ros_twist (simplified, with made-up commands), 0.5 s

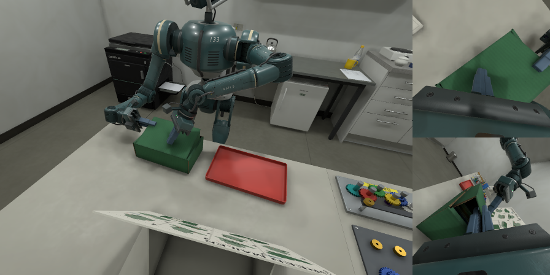R 467 -91 906, 1 100 0, 29 0 96, 6. L 537 20 907, 30 -39 -87, -79 -62 0, 0. Base. Camera 1040 290 1387, -75 -19 -63, -29 95 6

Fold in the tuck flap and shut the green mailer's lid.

right_twist: {linear: {x: -0.001, y: -0.063, z: 0.000}, angular: {x: 0.00, y: 0.00, z: 0.00}}
right_gripper: {position: 0.022}
left_twist: {linear: {x: 0.000, y: 0.000, z: -0.001}, angular: {x: 0.00, y: 0.00, z: 0.00}}
left_gripper: {position: 0.000}
cmd_vel: {linear: {x: 0.000, y: 0.000}, angular: {z: 0.000}}
